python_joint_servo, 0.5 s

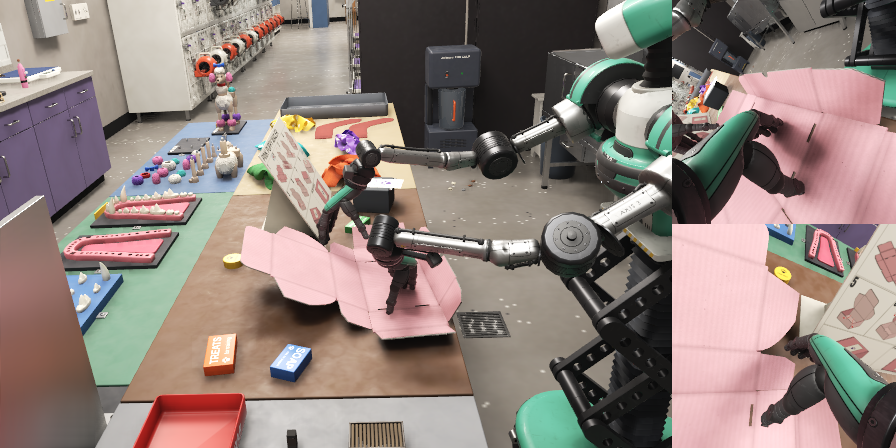R joints 65 6 -23 48 17 -77 37, 696 -147 857, -17 24 -96, 92 -32 -24, 96, tips 15 -12 123, 21 106 124, 4 106 125, -13 107 122, -28 103 103. L joints 64 15 -45 49 81 -90 -100, 575 82 816, 12 -6 -99, 47 88 0, 94, tips 15 4 124, 21 -107 124, 3 -102 125, -13 -102 122, -28 -101 104. Torso joints 243. Base. Camera 663 1177 1476, 4 -92 -40, -100 -2 -5
right.servo_j([1.132, 0.098, -0.406, 0.832, 0.300, -1.353, 0.640])
right.gripper.move(0.096)
right.move_thumb(0.015, -0.012, 0.123)
right.move_index(0.021, 0.106, 0.124)
right.move_middle(0.004, 0.106, 0.125)
right.move_ring(-0.013, 0.107, 0.122)
right.move_little(-0.028, 0.103, 0.103)
left.servo_j([1.123, 0.256, -0.782, 0.853, 1.419, -1.568, -1.741])
left.gripper.move(0.094)
left.move_thumb(0.015, 0.004, 0.124)
left.move_index(0.021, -0.107, 0.124)
left.move_middle(0.003, -0.102, 0.125)
left.move_ring(-0.013, -0.102, 0.122)
left.move_little(-0.028, -0.101, 0.104)
torso.move(0.243)
base.move(0.000, 0.000, 0.000)

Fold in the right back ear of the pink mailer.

right.servo_j([1.028, 0.186, -0.374, 1.026, 0.434, -1.429, 0.366])
right.move_thumb(0.014, -0.013, 0.123)
right.move_middle(0.004, 0.107, 0.126)
right.move_ring(-0.013, 0.106, 0.122)
right.move_little(-0.028, 0.104, 0.102)
left.servo_j([1.122, 0.251, -0.788, 0.836, 1.412, -1.564, -1.748])
left.gripper.move(0.091)
left.move_thumb(0.017, 0.004, 0.125)
left.move_index(0.021, -0.101, 0.125)
left.move_middle(0.005, -0.101, 0.126)
left.move_ring(-0.012, -0.101, 0.122)
